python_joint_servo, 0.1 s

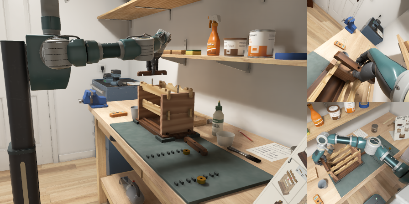R joints 93 0 -78 51 110 -74 -44, 596 190 313, 1 -1 -100, -6 100 -1, 17, tips 15 28 124, 21 61 126, 4 61 125, -13 59 122, -27 57 110. Torso joints 806. Base. Camera -15 -1171 448, 41 89 -21, 91 -42 1
arm.servo_j([1.629, -0.001, -1.367, 0.895, 1.914, -1.287, -0.762])
arm.gripper.move(0.017)
arm.move_thumb(0.015, 0.028, 0.124)
arm.move_index(0.021, 0.061, 0.126)
arm.move_middle(0.004, 0.061, 0.125)
arm.move_ring(-0.013, 0.059, 0.122)
arm.move_little(-0.027, 0.057, 0.110)
torso.move(0.806)
base.move(0.000, 0.000, 0.000)

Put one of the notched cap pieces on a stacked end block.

arm.servo_j([1.615, -0.005, -1.366, 0.893, 1.909, -1.279, -0.771])
arm.gripper.move(0.003)
arm.move_thumb(0.015, 0.042, 0.121)
arm.move_index(0.021, 0.053, 0.123)
arm.move_middle(0.004, 0.059, 0.125)
arm.move_ring(-0.012, 0.057, 0.121)
arm.move_little(-0.027, 0.058, 0.109)
